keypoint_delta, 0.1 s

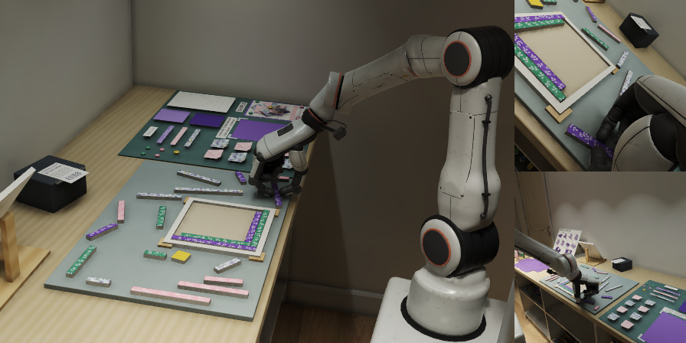R 88 766 1470, 1 100 0, -100 1 -7, 0, tips 24 50 155, 26 80 157, 9 62 105, -14 57 93, -30 56 84. Base. Camera 782, 2 43 90, 100 -6 0

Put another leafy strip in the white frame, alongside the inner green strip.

R500500500t501505497i501495497m500500495r500500496l501500497 B500500500
